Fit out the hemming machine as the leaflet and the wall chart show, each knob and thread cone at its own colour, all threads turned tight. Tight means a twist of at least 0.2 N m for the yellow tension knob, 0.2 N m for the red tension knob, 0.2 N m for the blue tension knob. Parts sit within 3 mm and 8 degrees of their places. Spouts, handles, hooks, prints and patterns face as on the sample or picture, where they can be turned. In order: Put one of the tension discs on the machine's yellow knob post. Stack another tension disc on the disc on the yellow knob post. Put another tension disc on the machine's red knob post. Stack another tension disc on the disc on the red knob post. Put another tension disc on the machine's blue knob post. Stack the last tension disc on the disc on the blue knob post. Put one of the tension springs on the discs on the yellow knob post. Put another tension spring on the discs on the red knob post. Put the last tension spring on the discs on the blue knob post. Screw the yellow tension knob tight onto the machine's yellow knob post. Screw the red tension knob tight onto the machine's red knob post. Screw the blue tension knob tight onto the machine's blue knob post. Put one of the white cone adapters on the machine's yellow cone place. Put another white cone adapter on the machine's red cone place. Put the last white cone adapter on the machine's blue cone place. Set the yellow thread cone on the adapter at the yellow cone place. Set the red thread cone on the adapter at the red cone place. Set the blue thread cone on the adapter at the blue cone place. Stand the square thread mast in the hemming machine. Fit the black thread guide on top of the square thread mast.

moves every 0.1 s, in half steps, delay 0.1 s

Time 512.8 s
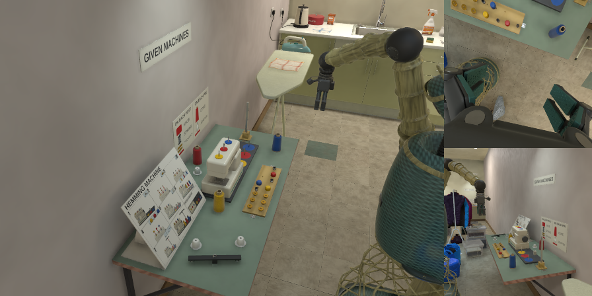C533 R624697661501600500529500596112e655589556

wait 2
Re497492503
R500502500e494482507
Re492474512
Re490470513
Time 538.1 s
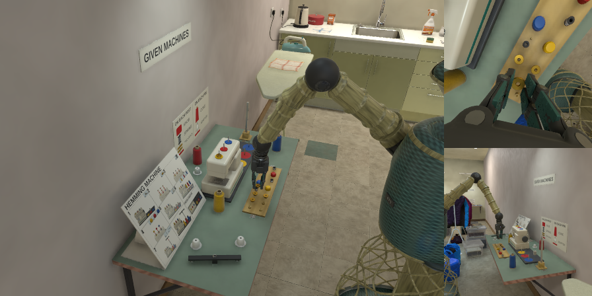C533 R543768597500600500600500493023e588611541

R452420546e513486494
R451420547e509488501
R448422546e505492507
R448424546e503494512
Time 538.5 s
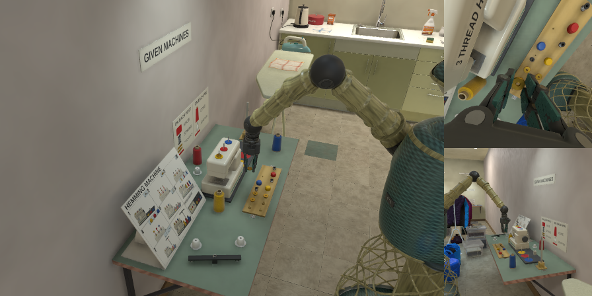C533 R533750607500600500600500493023e590608541

R446426547e501496517
R442426549e496500521
R436432549e488506529
R434442548e482512534
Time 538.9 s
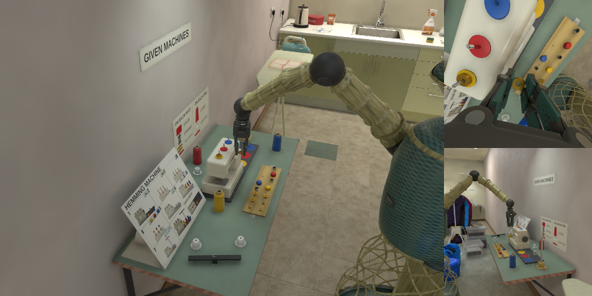C533 R520734617501600500600499493023e589609546

R435466541e476522534
R438490533e473530533
R450512521e472532527
R464522513e476528521
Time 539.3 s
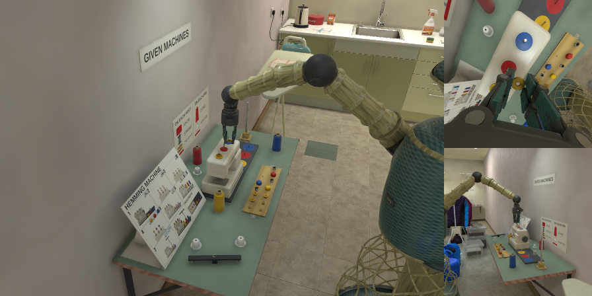C533 R506728626501600500600499493023e583615553

R483516505e487516510
R496504500e497504503
Re500498500
hold
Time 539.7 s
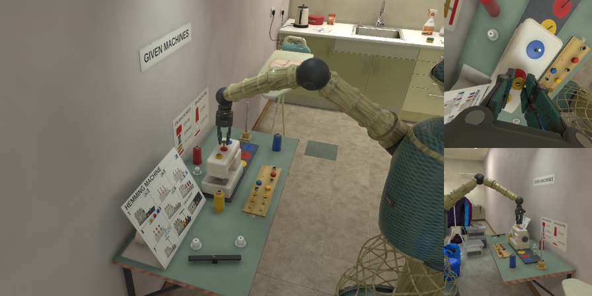C533 R503731627500600500600500493023e581617554

hold
hold
R500504500
R499508498
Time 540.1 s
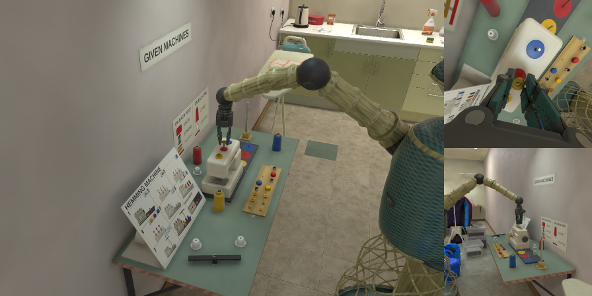C533 R503731627500600500600500493023e581617554

R499512498
R500516500
R502530499
R500542500
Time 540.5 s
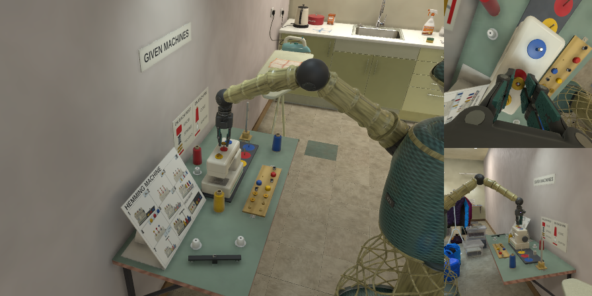C533 R503734627500600500600500493023e580618555

R500534500
R500518500
hold
hold
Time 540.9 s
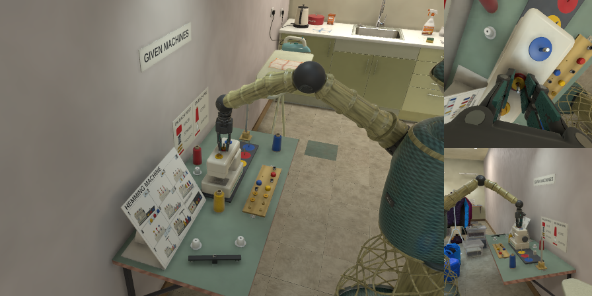C533 R503740627500600500600500493023e578620556

R499500498500500500510
hold
R499496498
R502490499
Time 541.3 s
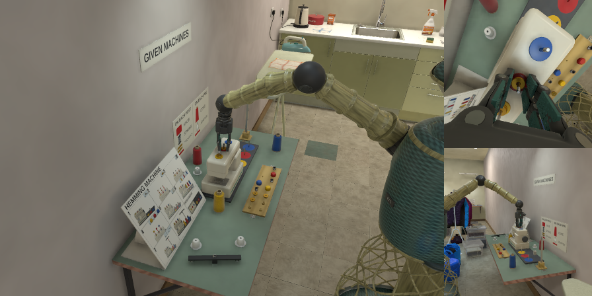C533 R503740627500600500600500493033e579620556

R502472499
R502454499e513482490
R508446494500496500500e519476488
R518450486500492500500e524468485
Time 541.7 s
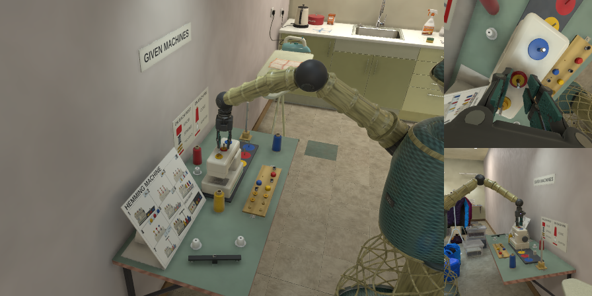C533 R503734627500600500600500493033e581616554

R538464471500484500500e535458476
R556478454500476500500e544450466
R569506442500470500500e544454466
R569534438500468500500e536466472
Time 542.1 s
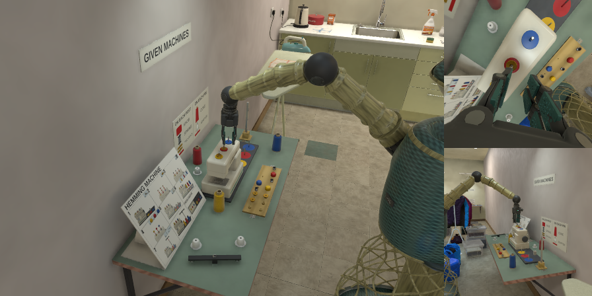C533 R512727620500600500600500507033e590607548

R561562444499468498500
R549580451499466498500
R540590457500466500500
R537592460500468500500
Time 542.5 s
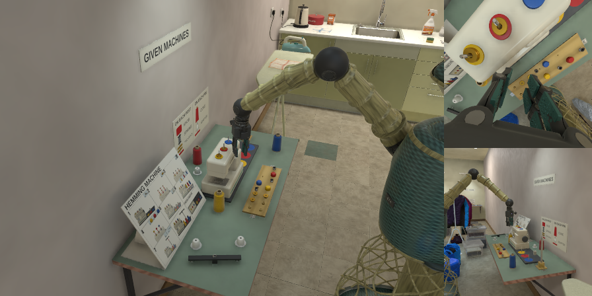C533 R525742608500600500595500532033e592604547

R534594462500468500500
R530598463500466500500
R527598467500466500500e468532531
R530598468500468500500e466536532
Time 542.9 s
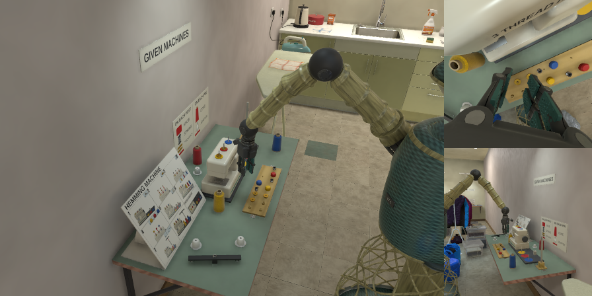C533 R532763600500600500584500555033e587609554

R532594467500468500500e467536540
R533588466500470500500e471536543
R527566471500476500500
R521544478500482500500
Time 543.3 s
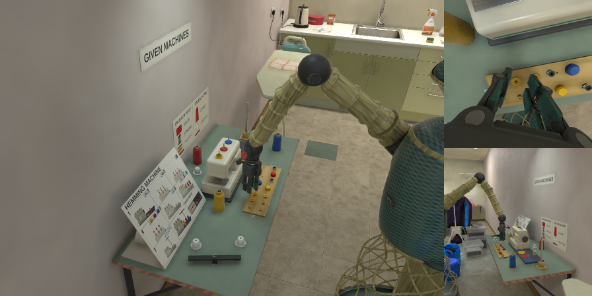C533 R538781593500600500570500571033e582615560

R512520488
R505504496
hold
hold
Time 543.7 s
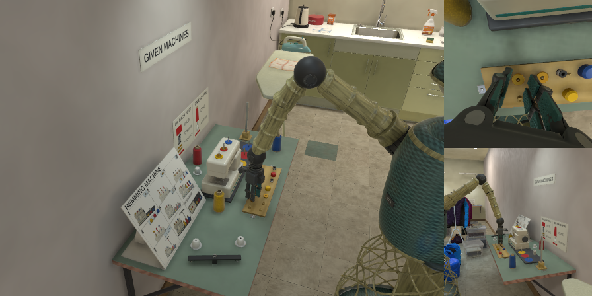C533 R541787591500600500565500576033e580618563

R500516500
R500532500
R502528499
R500514500
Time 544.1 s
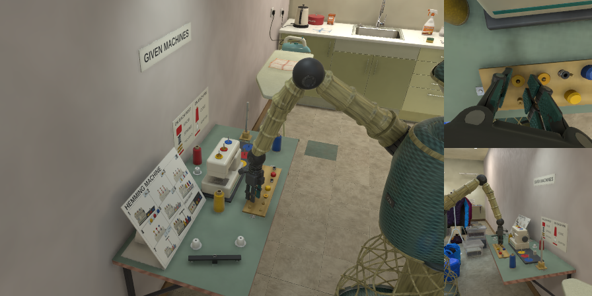C533 R541791591500600500565500576033e578621564

hold
hold
R502500499500500500467
R500500500
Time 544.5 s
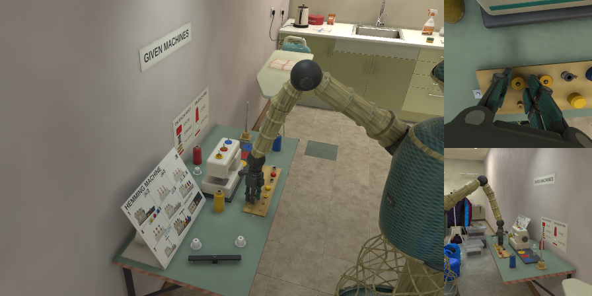C533 R541792591500600500565500576033e577622565

hold
hold
R502496499
R500478500
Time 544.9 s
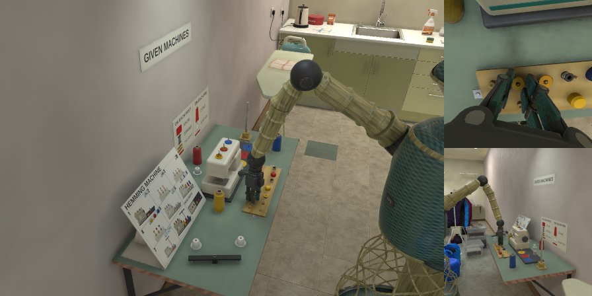C533 R541792591500600500565500576023e577622565

R497454503
R490428513
R484410524
R477402534
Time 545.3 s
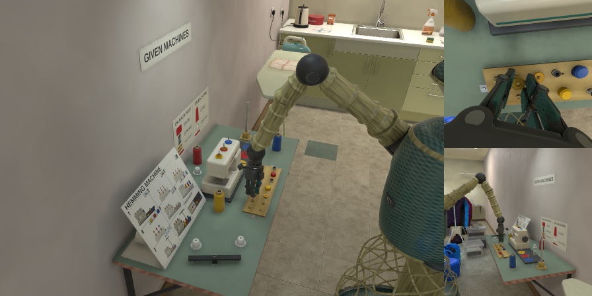C533 R539778593500600500565500576023e584612562

R472402536e539454479
R469404535e534462479
R467406536e530466485
R463408540e527472491
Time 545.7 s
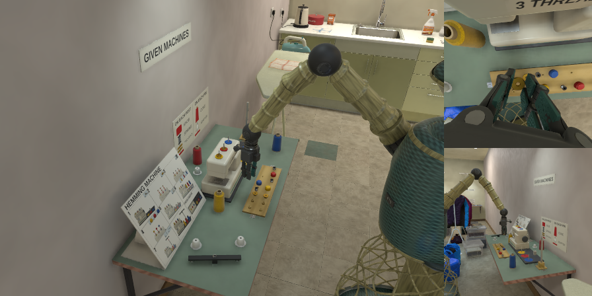C533 R533759600500600500565500576023e590605559

R460410543e523478497
R455416543e517484504
R449418544e508490509
R445426550e498500516
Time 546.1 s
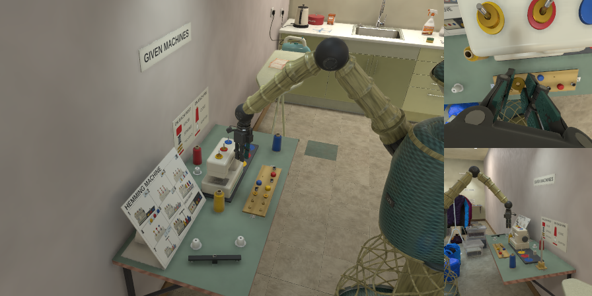C533 R522738611500600500565500576023e596599559

R438438553e489510524
R430460556e476524534
R430484556e466536538
R445508545e467538536
